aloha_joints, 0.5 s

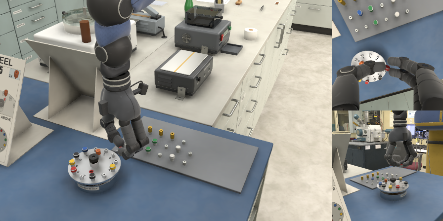R joints 89 10 -107 81 -73 3 10, 801 74 113, -2 2 -100, -87 49 3, 4, tips 0 -16 158, 15 9 159, -15 13 160. Torso joints 873. Base. Camera 490 667 659, 27 -79 -55, -95 -32 0
[1.550, 0.183, -1.859, 1.420, -1.269, 0.045, 0.182, 0.03, 0.000, -0.016, 0.158, 0.015, 0.009, 0.159, -0.015, 0.013, 0.160, 0.873, 0.000, 0.000, 0.000]

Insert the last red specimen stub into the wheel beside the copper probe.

[1.575, 0.172, -1.906, 1.389, -1.228, 0.075, 0.812, 0.02, 0.000, -0.015, 0.158, 0.015, 0.009, 0.159, -0.015, 0.012, 0.159, 0.876, 0.000, 0.000, 0.000]
